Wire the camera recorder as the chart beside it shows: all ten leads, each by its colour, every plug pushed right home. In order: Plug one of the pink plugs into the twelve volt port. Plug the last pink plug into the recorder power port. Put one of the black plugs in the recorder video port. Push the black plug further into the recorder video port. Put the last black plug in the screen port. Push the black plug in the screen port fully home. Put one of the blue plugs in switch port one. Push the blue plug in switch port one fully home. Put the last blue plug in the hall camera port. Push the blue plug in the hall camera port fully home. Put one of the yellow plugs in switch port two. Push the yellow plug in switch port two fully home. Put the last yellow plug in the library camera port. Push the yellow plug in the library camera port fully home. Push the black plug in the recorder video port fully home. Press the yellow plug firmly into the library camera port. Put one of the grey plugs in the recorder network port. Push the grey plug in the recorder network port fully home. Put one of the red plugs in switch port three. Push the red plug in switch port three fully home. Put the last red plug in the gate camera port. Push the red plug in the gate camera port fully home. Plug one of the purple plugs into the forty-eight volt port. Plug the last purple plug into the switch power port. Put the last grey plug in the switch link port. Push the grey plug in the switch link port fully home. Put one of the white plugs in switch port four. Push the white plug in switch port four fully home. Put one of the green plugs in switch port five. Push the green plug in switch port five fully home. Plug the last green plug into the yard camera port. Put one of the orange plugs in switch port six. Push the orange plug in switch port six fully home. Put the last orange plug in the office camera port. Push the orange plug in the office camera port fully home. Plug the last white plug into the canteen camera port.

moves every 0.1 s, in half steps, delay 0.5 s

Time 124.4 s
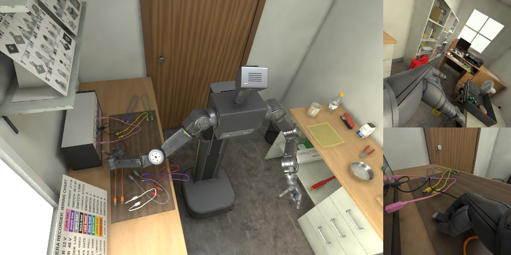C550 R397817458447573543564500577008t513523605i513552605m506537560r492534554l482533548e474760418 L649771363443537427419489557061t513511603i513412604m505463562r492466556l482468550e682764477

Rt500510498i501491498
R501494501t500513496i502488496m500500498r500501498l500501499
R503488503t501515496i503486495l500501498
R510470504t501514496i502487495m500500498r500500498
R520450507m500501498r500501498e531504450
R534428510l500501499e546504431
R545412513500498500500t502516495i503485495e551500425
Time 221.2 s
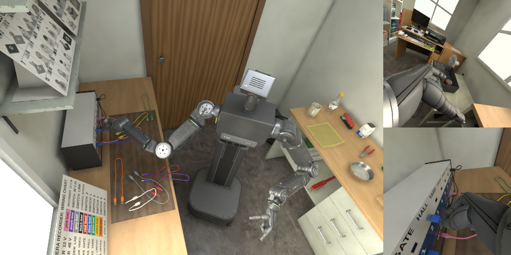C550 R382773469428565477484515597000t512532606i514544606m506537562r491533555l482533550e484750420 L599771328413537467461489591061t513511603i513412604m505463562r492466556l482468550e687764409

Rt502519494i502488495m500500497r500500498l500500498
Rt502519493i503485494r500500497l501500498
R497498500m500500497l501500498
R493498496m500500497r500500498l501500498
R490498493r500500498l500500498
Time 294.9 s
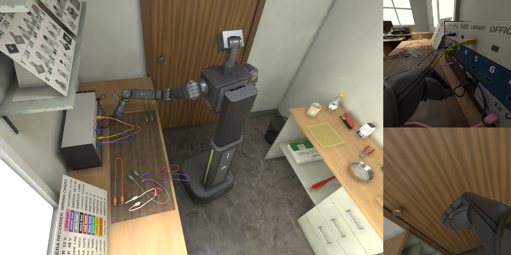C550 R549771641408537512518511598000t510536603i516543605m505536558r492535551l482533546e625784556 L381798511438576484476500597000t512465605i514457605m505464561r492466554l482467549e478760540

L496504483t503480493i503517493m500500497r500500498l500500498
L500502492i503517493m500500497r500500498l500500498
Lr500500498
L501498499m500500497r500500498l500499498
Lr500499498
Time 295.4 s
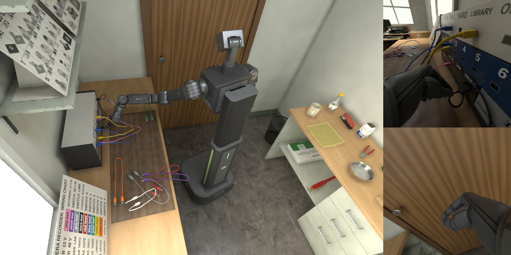C550 R549771641408537512518511598000t510536603i516543605m505536558r492535551l482533546e625784556 L377802503437576484476500597000t511463605i514457606m505463558r492466552l482466547e474761535

Lm500500498
Lm500500498r500499499l500499499
Lr500499499
Lt504480493
hold
Lr499499499
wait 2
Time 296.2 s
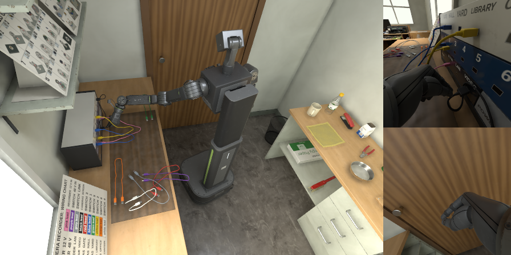C550 R549771641408537512518511598000t510536603i516543605m505536558r492535551l482533546e625784556 L376802502437576485476500597000t510463605i515458605m505461554r492465548l482465543e473761534

Li502516493
L501500499t504485495i501512495m501501500r500500501l500501501
L499504499t503499499i500501499m500502503r500500503l501502503
L494508497t503510500i499490500m500502506r500501505l501502506
L488514495t502511499i499491500m500501504r500502507l500501503
L484520494i499492500m500500505l500500502
L486518495m500501503l500500501
L490514496m500500502
L494508497m500500501l500500501
Ll500500501
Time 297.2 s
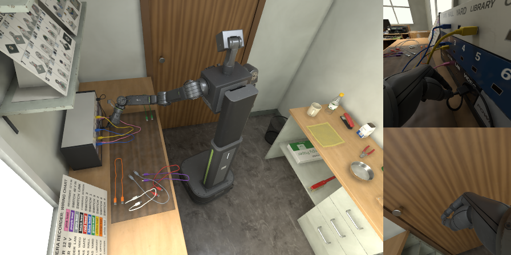C550 R549771641408537512518511598000t510536603i516543605m505536558r492535551l482533546e625784556 L375804502437576484476500597000t512470605i513451605m505463559r491465552l482467547e472761532

hold
Lt500498500i500503500l501500501
Lt500496500i500505500
Lt500496500i501505500
Lt500496500i501506500
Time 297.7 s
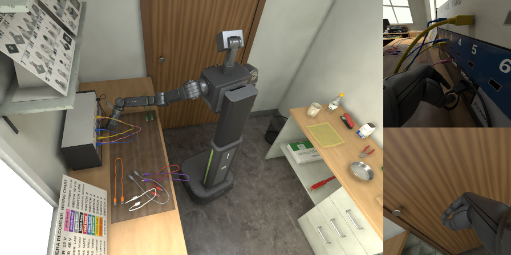C550 R549771641408537512518511598000t510536603i516543605m505536558r492535551l482533546e625784556 L373807501437576484476500597006t513474604i513447605m505463562r491466555l482467549e469760529

Lt500496500i501505500
Lt500496500i501506499
Lt500496500i501506499
L500498497t500495500i501506499
L498498496t500494500i501506498
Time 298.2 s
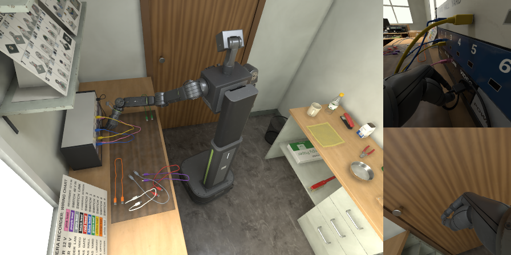C550 R549771641408537512518511598000t510536603i516543605m505536558r492535551l482533546e625784556 L373807501437576485476500597000t513470604i514452606m505463562r491466555l482467550e469760529

L494498495t500493499i500503499
L493498493t500493498i501508498
L491498492t501488495i502515495m500500498r500500498l500500499
L491498492t502483493i504520492m500500497l500500498
Lt502481493r500500497
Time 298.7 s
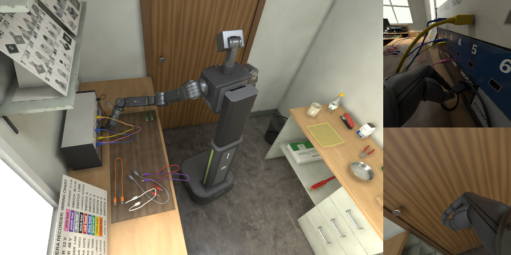C550 R549771641408537512518511598000t510536603i516543605m505536558r492535551l482533546e625784556 L373807501437576485476500597000t513468605i514454606m505463562r491466555l482467550e469760529

Lm500500497l501500498
L493500496r500500498l501499498
Lm500500497r500500498
Lr500500498l500500498
Li504519492m500500497r500500498l500500498
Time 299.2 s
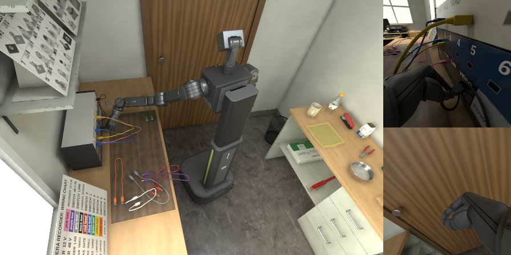C550 R550771641408537512518512598000t510536603i516543605m505536558r492535551l482533546e625784556 L372807500438577485476500597000t512468605i514456606m505463560r491466553l482467548e467759528

Lr500500498
L491498495m500500498r500499498l500499498
L488498495m500499498r500499498
L486498495
Lr500499499
L486500495500500500500
Lr500499499
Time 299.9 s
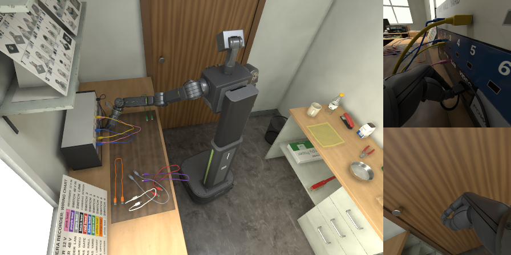C550 R550771641408537512518512598000t510536603i516543605m505536558r492535551l482533546e625784556 L372807500438577484476500597000t512468606i514456606m505463555r492466550l482466544e467759528

Lr500499499
hold
hold
L494500497
L499500499
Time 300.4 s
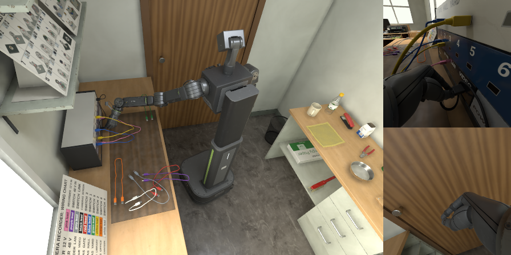C550 R550771641408537512518512598000t510536603i516543605m505536558r492535551l482533546e625784556 L372806500438577484475500597000t512467606i514456606m505462553r492465547l482465543e466758527

L503500500
L504500501i504518492
Lt501488495i502512495m500500502r500501501l500500501
Rt502504499 Lt500500498i500499499m500501506r500502505l500501502
L501498499t500509499i499491499l501502506
Lt500510499i499490499l500501504
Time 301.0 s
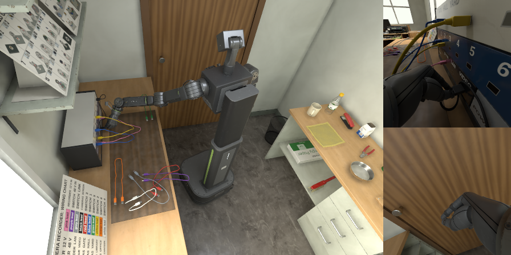C550 R550771641408537512518512598000t510536603i516543605m505536558r492535551l482533546e625784556 L372806500438577484476500597000t512467606i514456606m505462553r492464547l482465543e467759528

Lt500510500i499490499m500500502r500500502
L504498498t500504500i499495500m500500502r500500502l500500501
Li500499500l501501502
Lm500500502r500500502
L506496500r500500502
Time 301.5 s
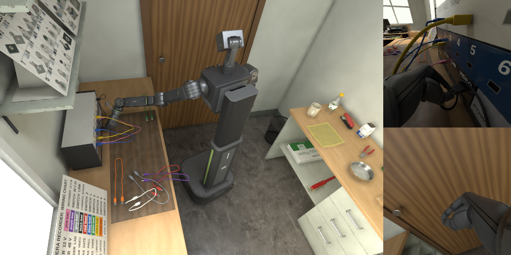C550 R549771641408537512518511598000t510536603i516543605m505536558r492535551l482533546e625784556 L372807500438577484476500597002t512471604i513450605m505463559r492466551l482467547e468759529

Rt501503499 L507496501
L507496501m500500501
Ll500499500
hold
hold
L508492500t500499500
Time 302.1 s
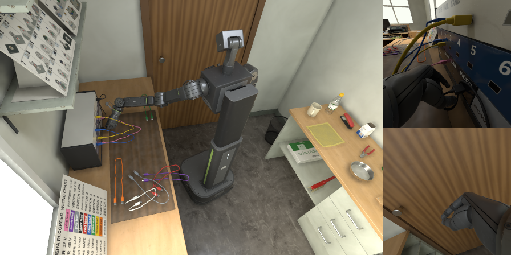C550 R549771641408537512518511598000t510536603i516543605m505536558r492535551l482533546e625784556 L372806500438577484476500597011t512477604i513444605m505463562r492466555l482468550e468760529

L514484502t500497500i500502500
L523472510t501492498i501507498m500500498r500500499l500500499
L531462520t500497500i500503500m499500500r500500501l500500501
L536456535t500498501i500502501l500500501
L541452550t500500501m500500501r500500501
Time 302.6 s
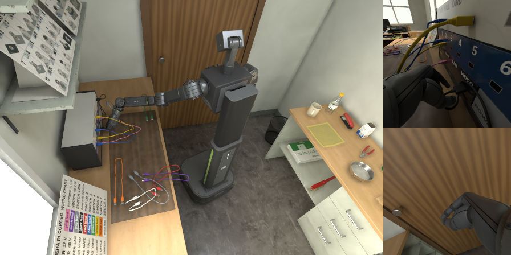C550 R549771641408537512518511598000t510536603i516543605m505536558r492535551l482533546e625784556 L373806501438577484476500597011t512477604i513444605m505464562r492466555l482467550e469760530

L546444563t500497500i500503500
L552436568t500495500i500505500
L557422565
L562410556t500496500i501505500e555502541
L565402542t500496500i501505500e548512522
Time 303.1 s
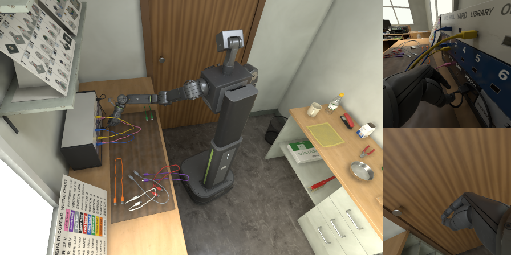C550 R549771641408537512518511598000t510536603i516543605m505536558r492535551l482533546e625784556 L378800504438577485476500597005t513473604i513447605m505464562r492466556l482467550e474761535

L561402528t500496500i501505500e542512516
L550416516t500496500i501505499e531500520
L537436507t500496499e522490523
L523460502t500494498i500507498m500500498r500500498l500500498
Li500506498
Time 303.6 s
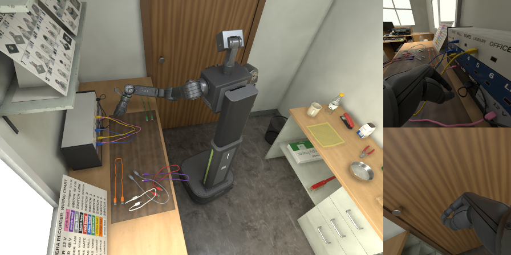C550 R549771641408537512518511598000t510536603i516543605m505536558r492535551l482533546e625785556 L390784517438577485476500597000t513467604i514454606m505464562r492466556l482467550e487761546

Lm500500497r500500497
Li501506498l501500498
Lm500500498r500500498
Lm500500498r500499498l500500498
Li501505498
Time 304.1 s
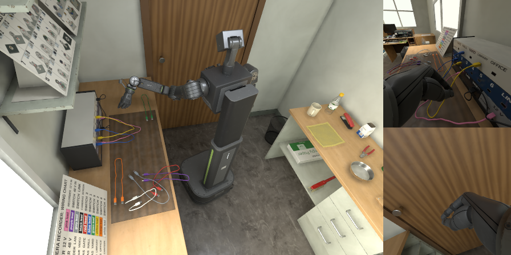C550 R550771641408537512518511598000t510536603i516543605m505536558r492535551l482533546e625784556 L397772520438577485476500597000t512465605i514456606m505464561r492466554l482467549e491760550

hold
Lt501495498
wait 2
L495490490t500496498i501504498
L489480479
L477466460i501504499
